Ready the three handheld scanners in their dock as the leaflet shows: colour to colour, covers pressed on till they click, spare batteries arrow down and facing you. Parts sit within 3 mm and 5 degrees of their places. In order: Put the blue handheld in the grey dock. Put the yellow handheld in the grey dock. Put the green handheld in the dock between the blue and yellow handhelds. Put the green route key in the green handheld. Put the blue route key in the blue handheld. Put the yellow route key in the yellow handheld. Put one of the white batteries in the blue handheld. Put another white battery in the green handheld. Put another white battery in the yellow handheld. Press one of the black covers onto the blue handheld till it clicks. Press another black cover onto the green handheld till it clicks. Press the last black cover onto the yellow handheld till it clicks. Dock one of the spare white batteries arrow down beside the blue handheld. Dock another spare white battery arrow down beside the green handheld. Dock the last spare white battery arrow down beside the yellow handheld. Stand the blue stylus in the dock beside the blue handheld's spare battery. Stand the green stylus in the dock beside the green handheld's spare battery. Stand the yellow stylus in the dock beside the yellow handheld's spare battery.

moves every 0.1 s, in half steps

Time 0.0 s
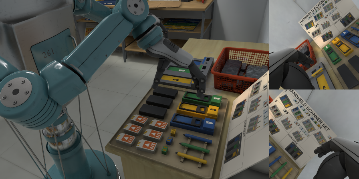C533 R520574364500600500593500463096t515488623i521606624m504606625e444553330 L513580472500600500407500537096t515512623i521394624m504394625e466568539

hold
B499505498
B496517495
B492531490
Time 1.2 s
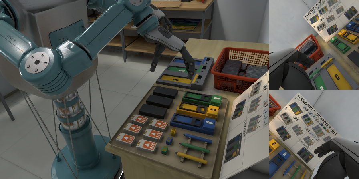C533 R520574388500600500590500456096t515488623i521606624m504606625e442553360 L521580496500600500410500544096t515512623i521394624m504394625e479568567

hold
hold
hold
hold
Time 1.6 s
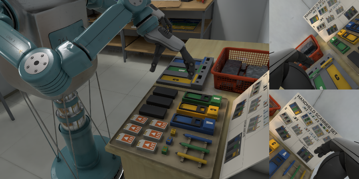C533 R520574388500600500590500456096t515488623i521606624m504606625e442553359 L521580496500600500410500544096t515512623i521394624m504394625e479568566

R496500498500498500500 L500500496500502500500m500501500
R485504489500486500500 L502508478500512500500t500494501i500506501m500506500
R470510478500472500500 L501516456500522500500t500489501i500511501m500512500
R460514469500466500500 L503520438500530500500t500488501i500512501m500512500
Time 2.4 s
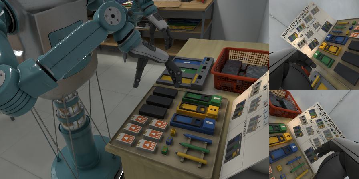C533 R508578379500600500600499492096t515488623i521606624m504606625e424556345 L522586476500600501430499572071t515495625i521410626m504408625e488573554

R458514469500462502500 L501524426498538500500t500485500i500509500m500507500
R458514469500462500500e444504476 L503524426498536500500t500500499i500502500m500502500
R460514471502464500500 L505522430498534500500t500496500i500504500m500503500
R470510478502472500500 L502516448500526500500t500507500i500496500m500499500
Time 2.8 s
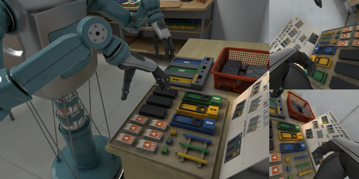C533 R498582371500600500597499523096t515488623i521606624m504606625e412556340 L523592459500600500454499589062t515490625i521414626m504412625e493576543

R481506485500482500500 L500510468500516498500t500504500
R492502499498484500500e487456481 L501508480498510500500
R492502499498486502500e482406467 L501506482498510500500
R487504489e476392468 L501506480500510500500
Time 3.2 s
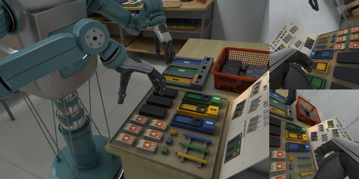C533 R496582370500600499594500534096t515488623i521606624m504606625e408547335 L523593454500600500462500593068t515494625i521411626m504412625e494577538

R489504487502498500500e481414481 L500508478500510500500
R493502489e487436489 L499506480500510500500
L501504488
hold
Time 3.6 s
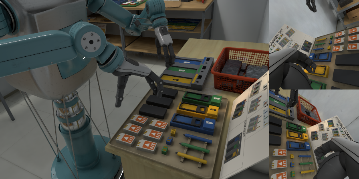C533 R494583368500600500594500534096t515488623i521606624m504606625e405533332 L523594451500600500467500595068t515494625i521411626m504412625e496578534

hold
hold
R500500502502500500500
R501500508506502500500
R505500516512504501500
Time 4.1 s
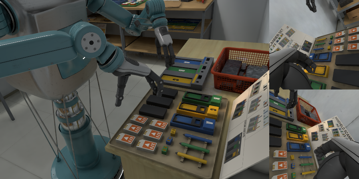C533 R495583370500600503594499533096t515488623i521606624m504606625e405533332 L523595451500600500467500595068t515494625i521411626m504412625e495578535

R506500529520506501500
R509498541530510502500
R512494551540512503500e510506503
R514490557548516506500e514508505
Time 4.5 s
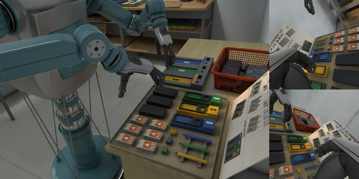C533 R497582380499596527597494525096t515488623i521606624m504606625e407535333 L523595451500600500467500595068t515494625i521411626m504412625e495578535

R517484563556520508500e512514505
R521476568564524509500e516520507
R527468564569528511500e514522507
R536462559577532516500e514524507
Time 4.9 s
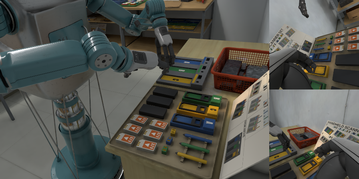C533 R502575396501573568600495503096t515488623i521606624m504606625e409538334 L523595451500600500467500595068t515494625i521411626m504412625e495577535

R542456551585536520500e517528509
R549452536590540525500e515532511
R557452518596546529500e517536513
R562460497600550535500e515538513
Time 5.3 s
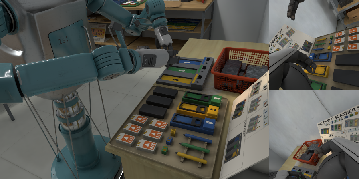C533 R512564403516524596596517480096t515488623i521606624m504606625e413545337 L523594451500600500467500595068t515494625i521411626m504412625e495577535

R568474475603552540500e513538515
R570490455607556544500
R561508440609556548500
R547522431611554548500
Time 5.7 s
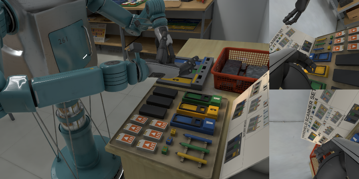C533 R529559392560459569569570482096t515488623i521606624m504606625e416553340 L523595451500600500467500595068t515494625i521411626m504412625e495577535

R531528428611552548500e495536512
R515530429609550548500e489528507
R503526426605548546500e486518503
R496522419603546544500e486508497
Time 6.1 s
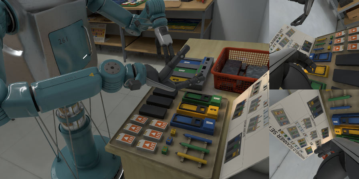C533 R533565373590456503541587528096t515488623i521606624m504606625e414559342 L523594451500600500467500595068t515494625i521411626m504412625e495577535

R492514413599546539500e488496493
R487508411597546539500e489484489
R478504418594546537500e489476487
R467512431587544539500e489476485
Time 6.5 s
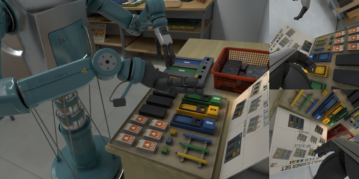C533 R529569353589499454537562570096t515488623i521606624m504606625e411556339 L523594451500600500467500595068t515494625i521411626m504412625e495577535

R454526442579542542500e485478485
R439546451569536547500e479480486
R423560458558530552500
R410568469550524556500
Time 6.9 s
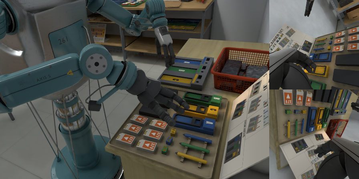C533 R514582343566553446539537584096t515488623i521606624m504606625e406552336 L523594451500600500467500595068t515494625i521411626m504412625e495577535

R403566481546520556500
R401556489542516553500
R402542497540512549500
R407528505539508545500
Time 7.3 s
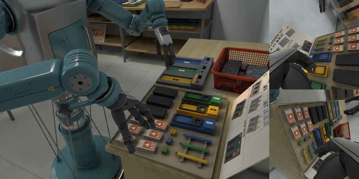C533 R492593342534586463537524590096t515488623i521606624m504606625e400549334 L523595451500600500467500595068t515494625i521411626m504412625e495578535

R415516510537506539500e477486492
R425506512534504533500e480484493
R433498513530502528500
R443494514528500524500
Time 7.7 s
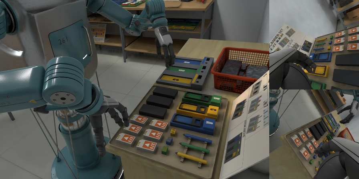C533 R477595345514597482536512593096t515488623i521606624m504606625e394547333 L523595451500600500467500595068t515494625i521411626m504412625e495578535

R453492511525500520500
R463490507519500515500
R471490508515500513500
R479492506511500509500
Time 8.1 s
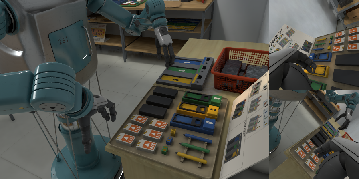C533 R467592348501600498535501594096t515488623i521606624m504606625e392546332 L523595451500600500467500595068t515494625i521411626m504412625e495578535

R488496503506500504500
hold
hold
hold
L502508476500512500500
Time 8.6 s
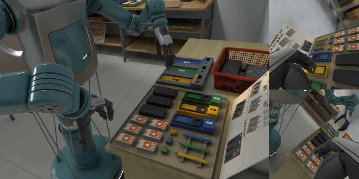C533 R466592348500600500535500594096t515488623i521606624m504606625e391546332 L523595451500600500467500595068t515494625i521411626m504412625e495578535

R500500498500498502500 L504516452500524500500
L503522434500532500500
L503524426498536500500
L504524424498538500500
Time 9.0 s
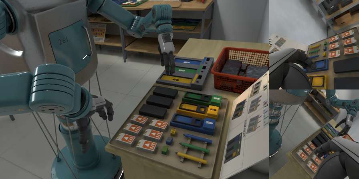C533 R466592348499600500534500594096t515488623i521606624m504606625e392546332 L524599438500600500489500599068t515495625i521411626m504412625e498578523

L504524424498538500500
L504524424500538500500
L504524424500538498500
L504524424498538498500
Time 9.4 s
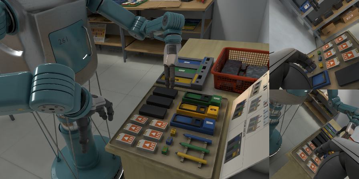C533 R466592348499600500534501594096t515488623i521606624m504606625e392546332 L525604422500600500517500598068t515495625i521411626m504412625e501574506

L504526424498538500500
L505524432500534500500
L504518444500528498500
L502510468498516498500
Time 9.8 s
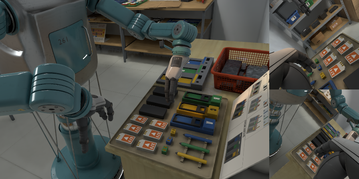C533 R466592348499600500534501594096t515488623i521606624m504606625e392546332 L525609409499600500539500592068t515495625i521411626m504412625e501567487

L501504488498506500500
hold
hold
hold
L500500502
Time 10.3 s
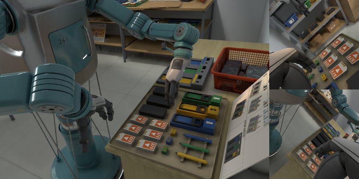C533 R466592348499600500534500594096t515488623i521606624m504606625e392546332 L525609406500600499544501590068t515495625i521411626m504412625e501565485

hold
Re498502496 L500498500e504512502
R500498500e498506494 Le508518503
Re498512494 Le510522505
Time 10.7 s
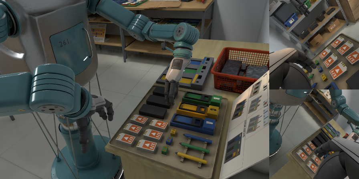C533 R466592348499600500534500594096t515488623i521606624m504606625e392547332 L525609406500600499544501590068t515495625i521411626m504412625e501568486

Re498516496 Le512520505
Re500518494 Le512524503
Re500520494 L500498500e514528503
Re501524492 Le516530503
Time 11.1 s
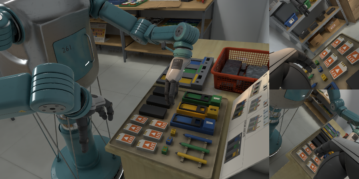C533 R466592348499600500534500594096t515488623i521606624m504606625e392550331 L525609406500600499544501590068t515495625i521411626m504412625e504573486

Re501526492 Le518532501
R500498500e503528492 Le518532501
Re505528492 L500498500e518532499
Re505528492 Le518532499
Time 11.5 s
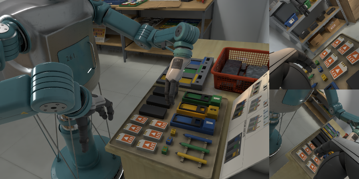C533 R466592348500600500534500594096t515488623i521606624m504606625e393556329 L525609406500600499544501590068t515495625i521411626m504412625e508580487

Re505530492 Le520532497
Re505530492 Le520532495
Re507530492 Le520532495
Re509532493 Le521532494
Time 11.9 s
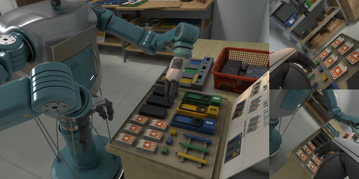C533 R466592348500600500534501594096t515488623i521606624m504606625e394563327 L525609406500600499544501590068t515495625i521411626m504412625e512587486

Re509532493 Le521532494
Re509532493 Le521530492
Re511532493 Le521530492
R500500500e513534491 Le521530490
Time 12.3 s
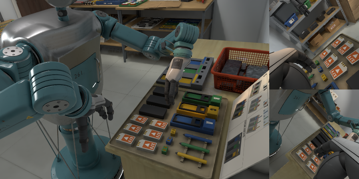C533 R466592348500600500534500594096t515488623i521606624m504606625e396569326 L525609406500600499544501590068t515495625i521411626m504412625e516594485

Re513534491 Le521530490
Re515534491 Le521528490
Re515532491 L500500500e521526488
R500502500e517532491 Le521526488
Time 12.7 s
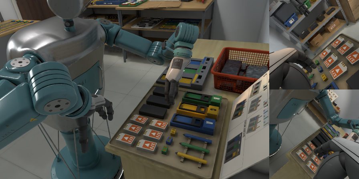C533 R466592348500600500534501594096t515488623i521606624m504606625e399576324 L525609406500600499544501590068t515495625i521411626m504412625e521600482

Re515528493 L500502500e517522489
Re512522495 Le513518491
Re510516495 Le511514491
hold
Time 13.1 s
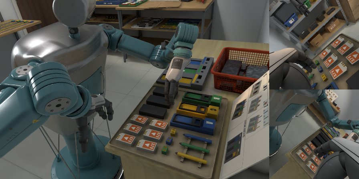C533 R466592348500600500534500594096t515488623i521606624m504606625e402581322 L525609406500600499544501590068t515495625i521411626m504412625e524604480

R502504500e506512496 Le506508494
Re504510498 L500502500
hold
hold
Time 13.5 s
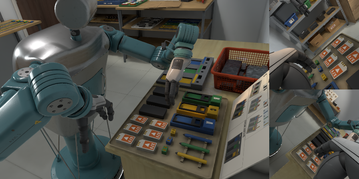C533 R466592348499600500534500594096t515488623i521606624m504606625e403583322 L526609406500600499544501590068t515495625i521411626m504412625e525605480

hold
hold
hold
L511512493e506494504
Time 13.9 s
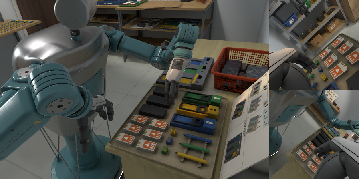C533 R466592348499600500534500594096t515488623i521606624m504606625e403583322 L526609406500600499544501590068t515495625i521411626m504412625e525605480

L525524486e511488509
L542540479e511482509
L552550474500500498500e504484498
L556554472e497490486
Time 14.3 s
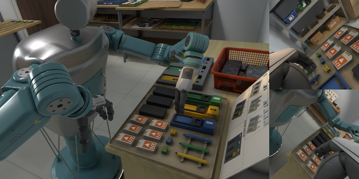C533 R466592348499600500534500594096t515488623i521606624m504606625e403583322 L535618401500600500544500590068t515495625i521411626m504412625e526602481

L554552472
L546544477
L533532482
L517516491
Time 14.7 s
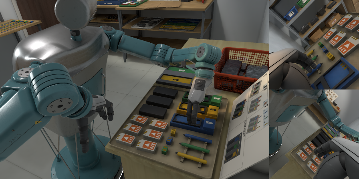C533 R466592348499600500534501594096t515488623i521606624m504606625e403583322 L543626397500600500544500590068t515495625i521411626m504412625e525601476

hold
hold
hold
L500518500502498500500
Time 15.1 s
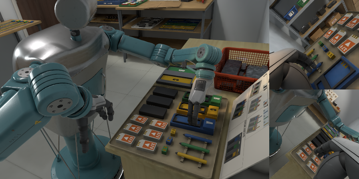C533 R466592348499600500534500594096t515488623i521606624m504606625e403583322 L544627396501600500544500590068t515495625i521411626m504412625e525601475

L500536500
L500540500
L500534500t500498500i500501500m500503500
L500524500t500495500i500503500m500505500
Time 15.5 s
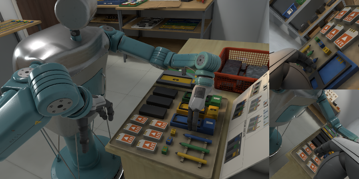C533 R466592348499600500534500594096t515488623i521606624m504606625e403583322 L544635396500600501543499590066t515494625i521412626m504413625e524604476

L500514500m500505500
Lt500496500i500503500m500505500
Lt500496500i500503500m500505500
Lt500496500i500503500m500505500
Lt500501500i500503500m499500500
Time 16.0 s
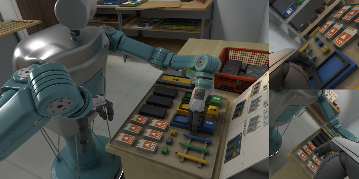C533 R466592348499600500534500594096t515488623i521606624m504606625e403583322 L544636396500600501543499590057t515489625i521417626m504419626e523605476

Li500504500m500499500
Li500504500
Li500504500
Lt500493499i500504499m500503499
Lt501481498i500511499m500507499
Lt502469495i500518497m500510498
Lt502468494i499520496m500510498
Lt502467492i499522495m500513497
